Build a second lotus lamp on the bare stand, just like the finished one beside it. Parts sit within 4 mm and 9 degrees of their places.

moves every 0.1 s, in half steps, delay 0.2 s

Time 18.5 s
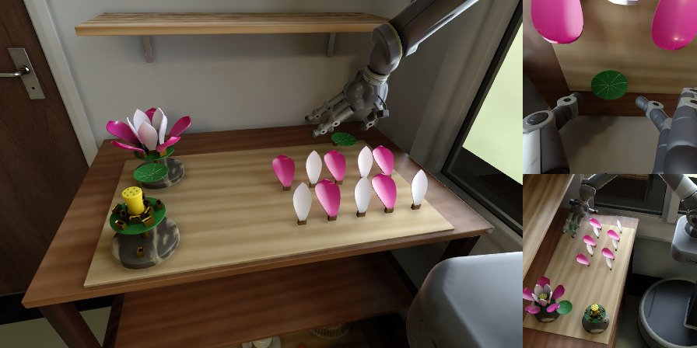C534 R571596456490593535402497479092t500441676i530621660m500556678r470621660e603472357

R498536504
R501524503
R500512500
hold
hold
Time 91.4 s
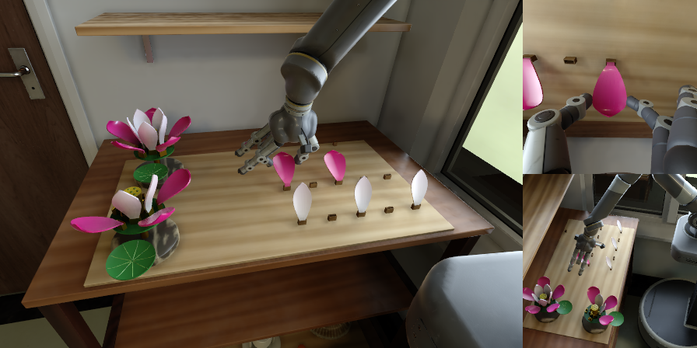C534 R519599418492595529402498480057t500458675i530615665m500538678r470614666e573462349

R437426470500500500500m500495499r500498501
R413430460
R405434454r500496502e468482468
R405438454502500501500e466488472
R404442455e463492475
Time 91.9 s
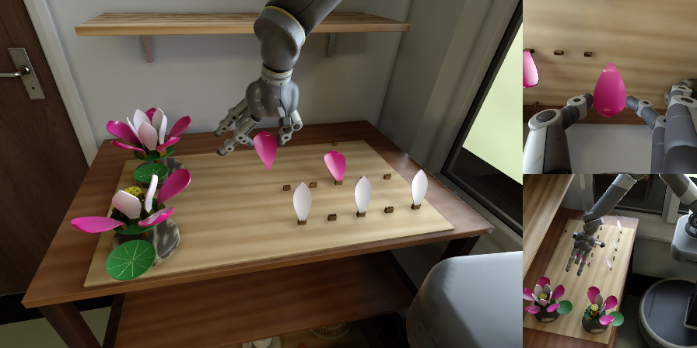C534 R501580409491595530402498480055t500459676i530610669m500538678r470610668e569454340

R401446452e457496479
R399448451i500506495e453500482
R399450451i500507495r500501499e451504483
R399454451502500501500m500497500r500502499e447510486
R397460450t500502500i500507494r500504498
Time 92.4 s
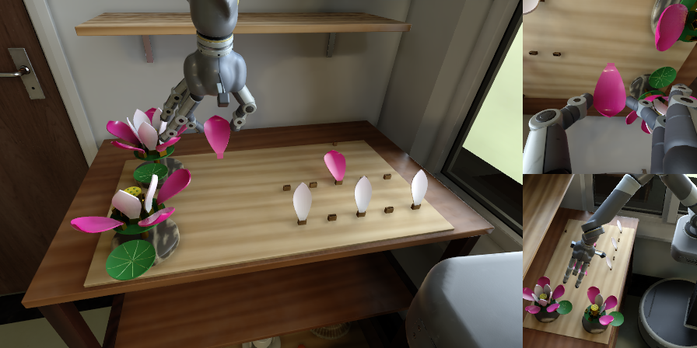C534 R474565396491595530402497480054t500460676i530610669m500537678r470609669e557454334

R395464450i500505496r500504498
R402470455t500501500i500504497m500498500r500504497
R411476459502500501500i500506495r500504497
R429486467r500504497
R450494476i500504496m500499500r500505497
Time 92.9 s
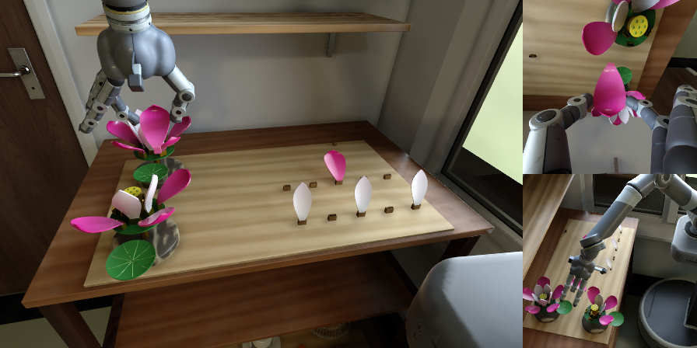C534 R446556384491595531402498480055t500460676i530617664m500538678r470614665e541459330

R473498486i500505496r500504497
R491498496r500503497
R500498500i500506495r500503497
hold
Rt500501500
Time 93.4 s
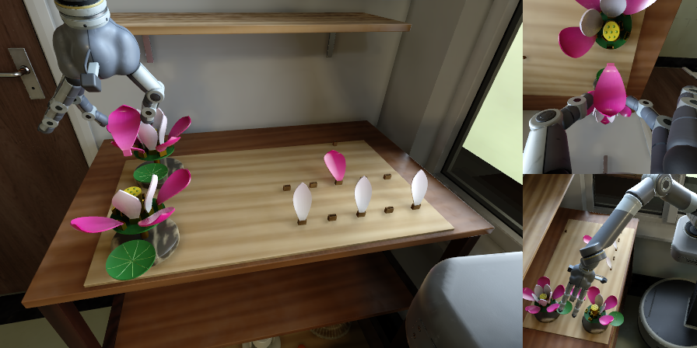C534 R439555380491594532402498480055t500460676i530621660m500538679r470616664e536462329

R500508500i500501499r500506495
R500522500
R501546503498500499500
R501568503494500499500
R501578503491500500500i500502498
R501574503
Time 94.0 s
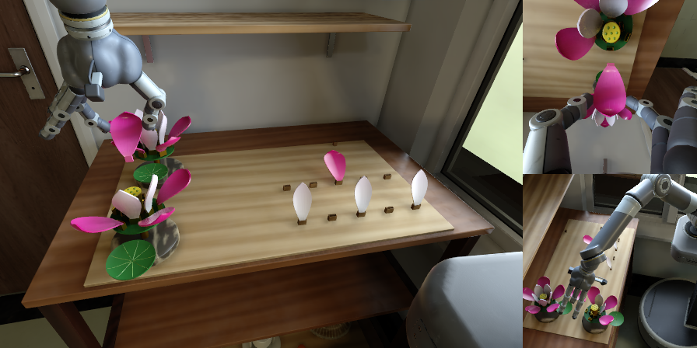C534 R439564380491595530402498480056t500459676i530621660m500538679r470623659e534465332

R500558500497498501500
R501538498
R502524501
R502518501e498512510
R500516500
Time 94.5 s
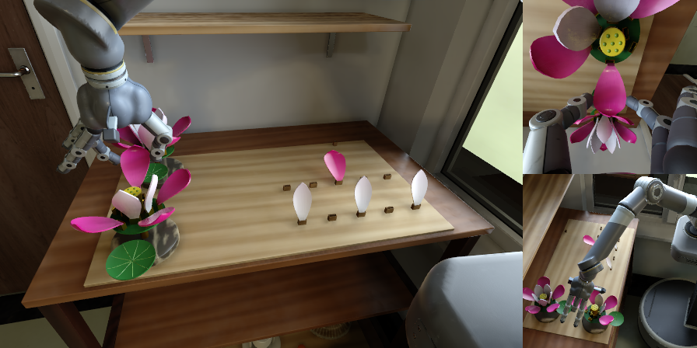C534 R439579380491596527402497479056t500459676i530620661m500538679r470623659e531471335

R500516500
R501512498
R501506498
hold
hold
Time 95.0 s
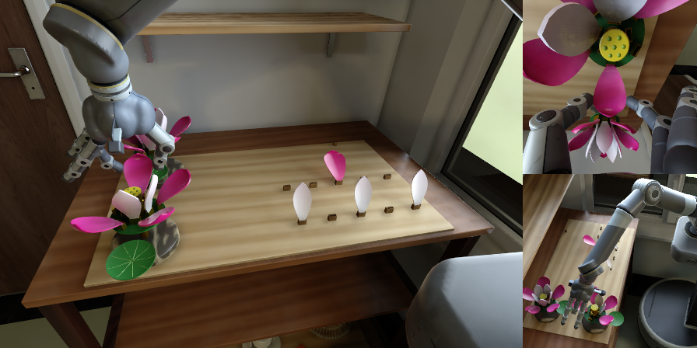C534 R439582380491596527402497479056t500459676i530620661m500538679r470623659e531473337

Rt500501500i500502498m500499500
Rt500501500i500501500m500499500
Rt500498500m500502500
Rt500497500i500501499m500503500
Rt500495500m500505500
Rt500494500i500501499m500506500
